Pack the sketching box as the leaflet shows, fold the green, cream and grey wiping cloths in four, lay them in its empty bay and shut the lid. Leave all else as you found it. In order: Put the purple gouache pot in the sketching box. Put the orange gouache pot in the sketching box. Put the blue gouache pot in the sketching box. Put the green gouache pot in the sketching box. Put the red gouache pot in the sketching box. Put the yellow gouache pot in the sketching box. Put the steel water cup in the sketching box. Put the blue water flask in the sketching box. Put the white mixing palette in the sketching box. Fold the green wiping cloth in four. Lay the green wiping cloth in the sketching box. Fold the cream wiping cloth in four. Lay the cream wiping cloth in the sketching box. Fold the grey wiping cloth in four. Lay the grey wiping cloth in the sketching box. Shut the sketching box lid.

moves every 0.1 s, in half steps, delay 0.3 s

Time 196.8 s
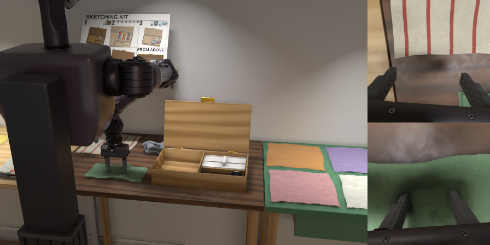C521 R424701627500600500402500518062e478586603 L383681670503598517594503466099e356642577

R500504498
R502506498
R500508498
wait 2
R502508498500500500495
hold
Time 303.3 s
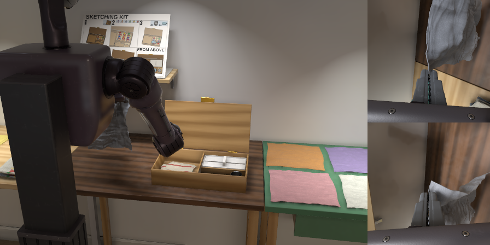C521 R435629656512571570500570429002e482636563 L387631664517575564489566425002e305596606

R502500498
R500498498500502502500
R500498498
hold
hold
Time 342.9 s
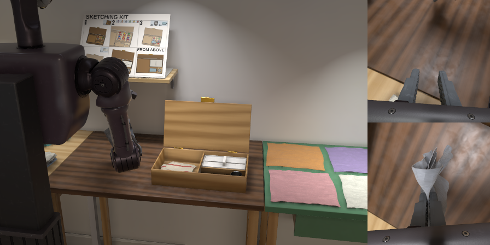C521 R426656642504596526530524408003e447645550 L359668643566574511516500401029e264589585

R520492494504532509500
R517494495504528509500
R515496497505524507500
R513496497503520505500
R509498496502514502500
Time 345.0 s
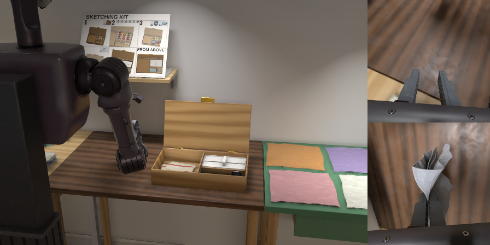C521 R434653641506595531483531407003e452645547 L360668643566574511516500401029e264589585

B500444500
B500440500
B500439500
R496498499 B500442500
B500447500
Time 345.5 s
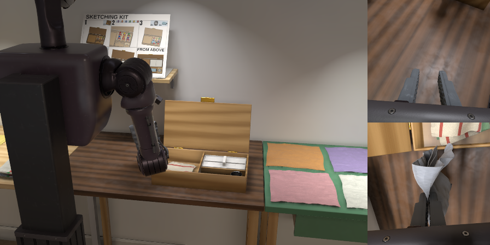C521 R457653637506595531483531407003e473645543 L382667639566574511516500401029e286589582

B500455500
B500467500
B500479499
hold
hold
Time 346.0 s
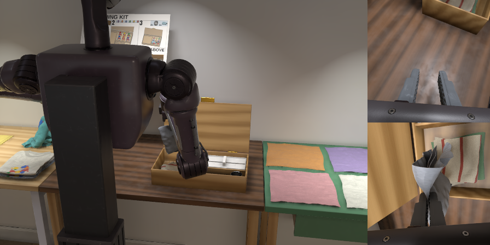C521 R487653631505595531483531407003e504645538 L412667633566575511516500401029e316589576

hold
hold
hold
hold
hold
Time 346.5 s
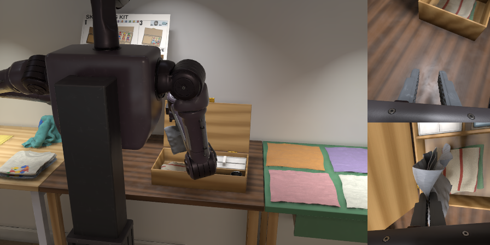C521 R491653631506595531483531407003e509644537 L416668633566574511516500401029e321588575

hold
hold
hold
hold
hold
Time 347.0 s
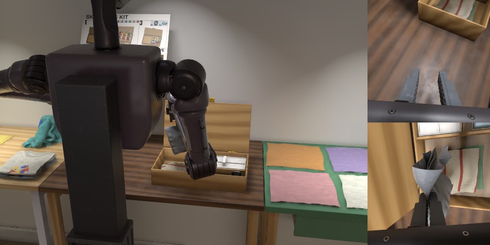C521 R492653630506595531483531407003e509645537 L417668633566574511516500401029e321589575

hold
hold
hold
hold
hold
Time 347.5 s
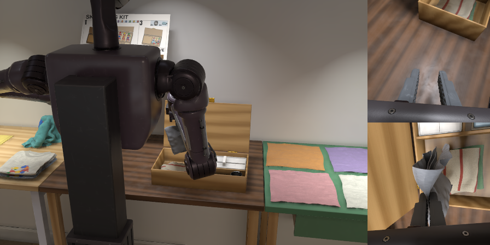C521 R492653630506595531483531407003e509645537 L417668633566574511516500401029e321589575

hold
R502506500498500502500
R503516507496500501500
R503524513494500501500
R505526515493500503500
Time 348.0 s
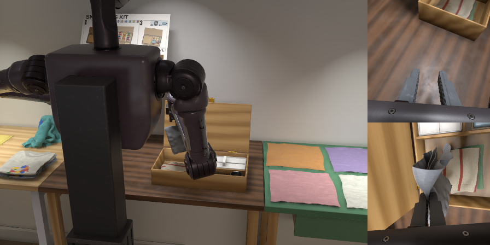C521 R491653630506595531483531407003e509645537 L417668633566574511516500401029e321589575

R506528518494500501500
R506528520
R506526522
R508526522500502502500
R508528520502502500500
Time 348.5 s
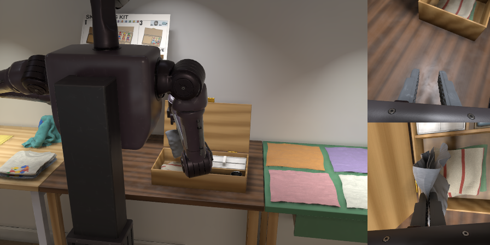C521 R492660634505597525483525405003e506644540 L417668633566574511516500401029e321589575

R505528517504500501500
R501530506504500499500
R499532494506500499500
R500526480506500499500
R498520469506500499500
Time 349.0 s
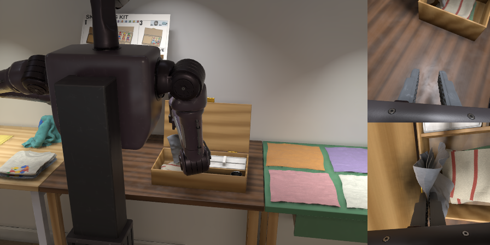C521 R494668641505597525482526405003e504644542 L417668633566574511516500401029e321589575

R497518467506500499500
R494518468506500499500
R494520470506500499500
R496522471506502499500
R496522471506502499500
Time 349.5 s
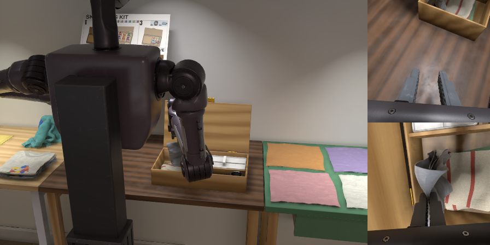C521 R493675636506595531483531407003e506645533 L417668633566574511516500401029e321589575

R498522471506500499500
R498522469
R496522469504500499500
R496522471504500499500
R496522471504500501500
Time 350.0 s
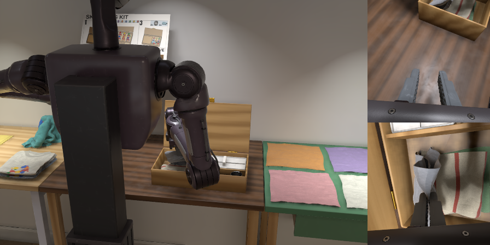C521 R491680629507593535483536408003e511645522 L417668633566574511516500401029e321589575

R496522471504500501500
R496520471504500499500
R496518472504500499500
R497514475
R498510479502500500500
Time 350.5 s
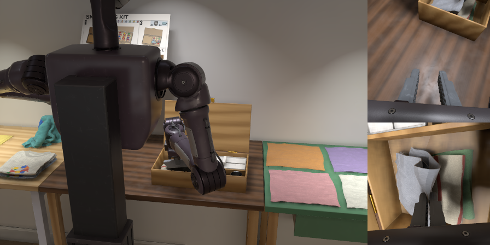C521 R490687620507592539483540410003e515644513 L417668633566574511516500401029e321589575

R499508484
Re512496501
hold
hold
hold
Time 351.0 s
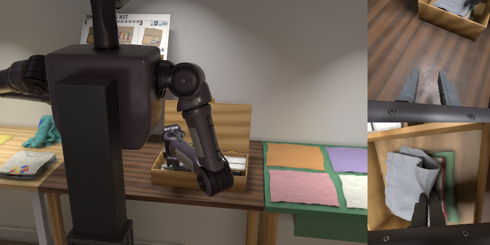C521 R489691614507591541484542411003e519642509 L417668633566574511516500401029e321589575

R499498494500500500519
R500498492
R501500488496500501500
R499498485489500502500
R499496485483502503500
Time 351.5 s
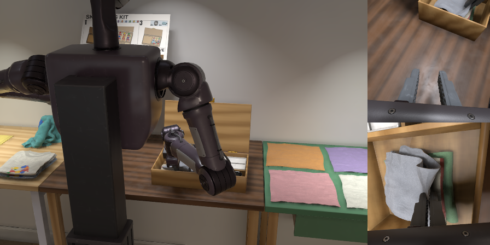C521 R488691614508591541484542411003e520641509 L417668633566574511516500401029e321589575

R499494485481502504500
R497492483478500506500
R497486483479500504500
R499472485487500501500
R501460488
